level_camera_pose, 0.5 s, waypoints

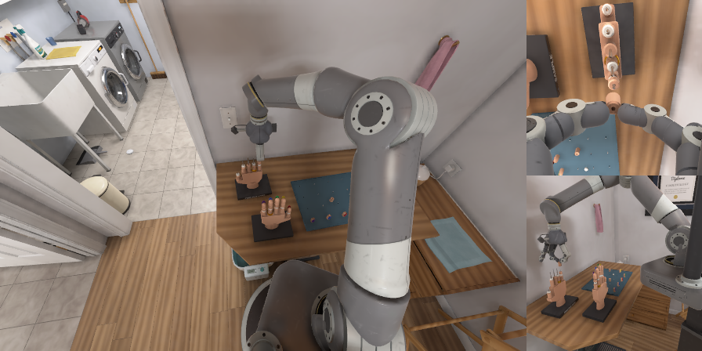R -15 610 563, 0 100 3, -7 -3 100, 8, tips 0 -17 158, 30 111 169, 0 14 160, -30 101 173. Base. Head 20 54. Camera 878, 0 81 59, 100 0 0
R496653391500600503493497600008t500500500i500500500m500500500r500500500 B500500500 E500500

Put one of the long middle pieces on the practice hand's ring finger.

R489652390500600503493497600000t500503498i500501499m500496498
